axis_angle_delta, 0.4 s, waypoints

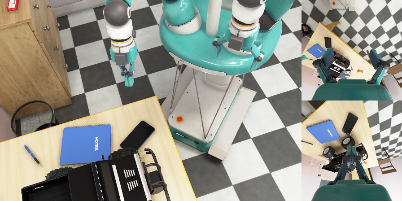R 565 -80 303, 24 17 -96, -37 92 7, 0. L 430 207 413, 0 0 -100, 0 100 0, 96. Camera 1002 326 1083, -43 -33 -84, -50 86 -8

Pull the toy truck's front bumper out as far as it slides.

right position: 6.2 5.4 -4.1; rotation: 0.25 -0.58 0.78 14.6; gripper: 0.0
left position: 0.0 0.0 0.0
